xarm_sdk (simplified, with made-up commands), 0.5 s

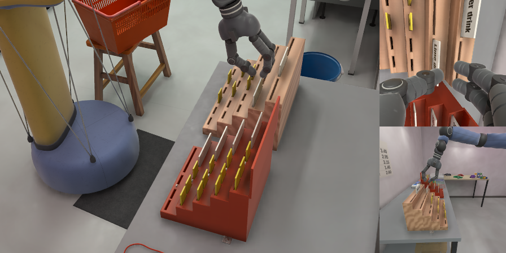R 886 -559 238, 36 -7 -93, 91 -17 37, 14, tips 0 -10 176, 15 26 179, -15 26 178. Base. Camera 938 -1644 1054, -16 71 -69, 98 18 -4
arm.set_servo_cartesian([886.0, -559.3, 237.5, 158.3, 0.0, 79.5])
arm.set_gripper_position(77)
arm.move_thumb(0.0, -9.9, 175.5)
arm.move_index(15.2, 26.5, 178.7)
arm.move_middle(-15.2, 26.4, 178.0)
base.move(0.0, 0.0, 0.0)

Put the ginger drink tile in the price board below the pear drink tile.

arm.set_servo_cartesian([945.7, -468.1, 250.0, 157.8, -0.1, 80.0])
arm.move_thumb(0.0, -9.6, 176.2)
arm.move_index(15.2, 26.6, 178.6)
arm.move_middle(-15.2, 26.0, 177.8)
base.move(0.1, 0.0, 0.0)
